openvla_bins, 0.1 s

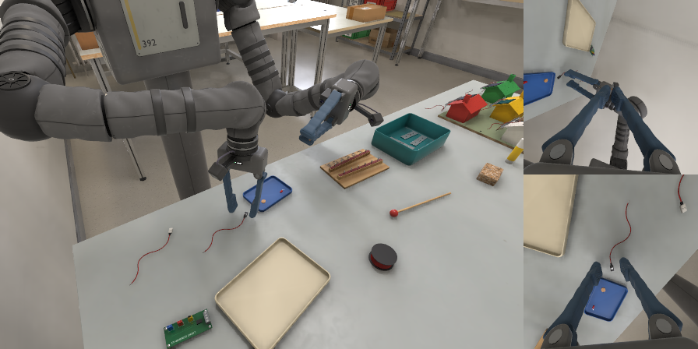R -45 79 642, -3 83 56, -95 -19 23, 37. L 101 -85 580, -63 64 -44, -1 -57 -82, 3. Camera 1327, -1 -75 -66

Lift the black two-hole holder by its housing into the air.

128 128 128 128 128 128 77 129 127 127 132 122 131 0
